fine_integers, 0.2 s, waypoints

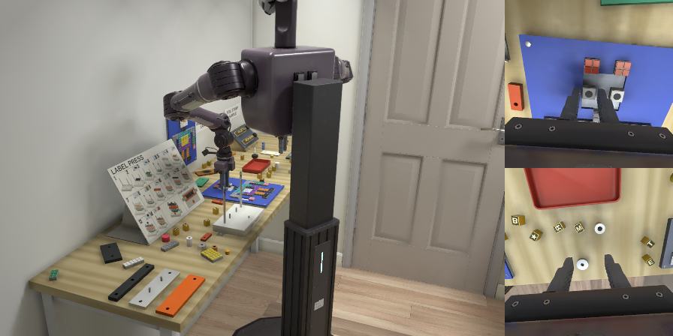R 473 -379 111, 0 0 -100, 51 -86 0, 47. L 420 1 31, 0 0 -100, 51 -86 0, 25. Base. Camera -1095 1026 766, 74 -58 -34, -61 -79 1
47274,-37944,11135,-30284,-8290,-19,4706,42026,85,3078,30295,8279,-62,2549,0,0,0

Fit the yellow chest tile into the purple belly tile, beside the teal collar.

47266,-37937,11146,-30284,-8289,-17,4706,41414,754,5503,30345,8150,-74,2549,9,-13,2
